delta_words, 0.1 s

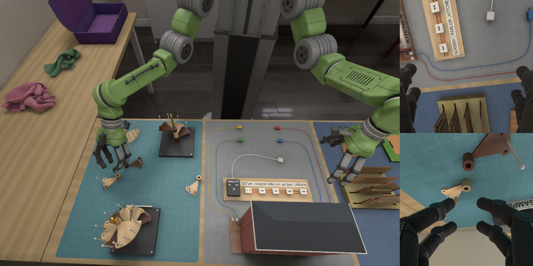R -325 648 290, -17 83 -53, 95 0 -31, 28, tips 18 -22 147, 18 22 146, -18 22 146, -18 -22 146. L 404 595 270, -18 98 -9, 22 13 97, 126, tips 18 74 147, 18 -74 147, -18 -74 147, -18 74 147. Base. Camera 734, -2 84 54, 100 3 0

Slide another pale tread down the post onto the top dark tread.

R left 5 down 27 near 13 close 1t500500500i500500500m500499500r500500500 L right 0 B500500500
